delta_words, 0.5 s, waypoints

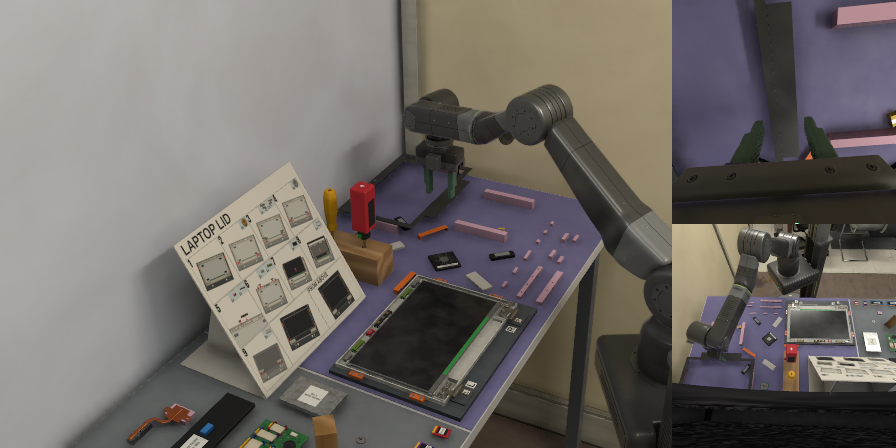R 184 1079 1915, 0 100 0, 84 0 -54, 49. Base. Camera 1142, -4 52 86, 100 7 0

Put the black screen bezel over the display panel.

R down 26 tipaway 0 B500500500
